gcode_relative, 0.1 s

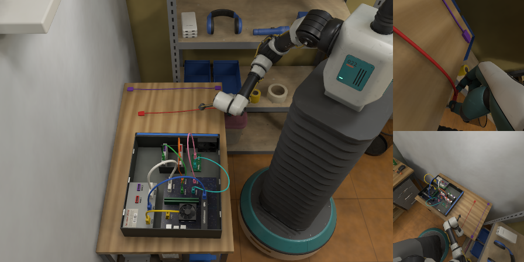R 79 -431 -14, -20 25 -95, -77 -63 0, 9, tips 15 30 124, 15 63 125, 7 45 63, -10 42 56, -22 42 50. Base. Camera 962 107 1215, -45 -38 -81, -65 76 0

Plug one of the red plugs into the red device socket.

G91 G1 X8.0 Y-5.5 Z0.1 A0.1 B0.0 C0.7 S0.0
M100 (base) -1.0 7.4 -0.9
